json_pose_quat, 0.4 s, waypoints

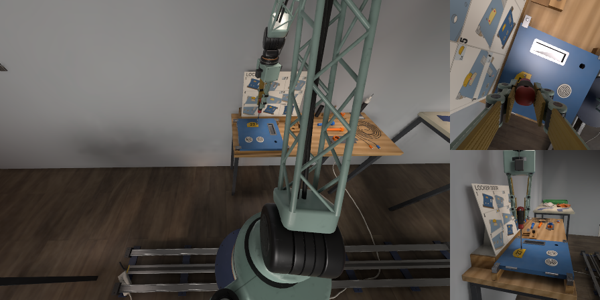R 675 -421 230, -1 -2 -100, -97 22 0, 31. Base. Camera 48 174 774, 56 -30 -77, -47 -88 0
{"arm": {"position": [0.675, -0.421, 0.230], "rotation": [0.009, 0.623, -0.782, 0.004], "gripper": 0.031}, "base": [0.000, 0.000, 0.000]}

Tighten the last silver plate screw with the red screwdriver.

{"arm": {"position": [0.675, -0.421, 0.227], "rotation": [0.003, 0.345, -0.939, 0.007], "gripper": 0.022}, "base": [0.000, -0.001, -0.001]}
